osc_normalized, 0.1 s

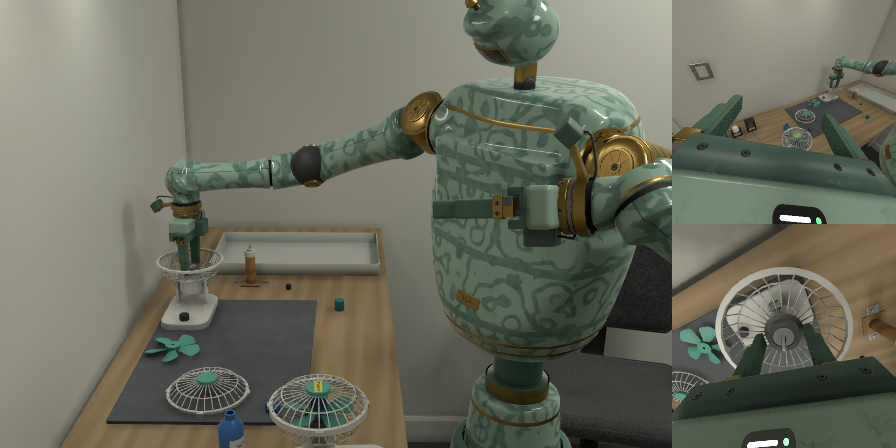R 421 -652 925, 0 0 -100, -70 -71 0, 53. L 435 286 1307, 46 -87 -17, -88 -41 -24, 110. Camera 1042 944 1579, -51 -80 -31, -84 54 0

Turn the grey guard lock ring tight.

[0.001, -0.001, -0.004, 0.000, 0.001, -0.115, 0.04, 0.000, 0.000, 0.000, 0.000, 0.000, 0.000, -1.00]
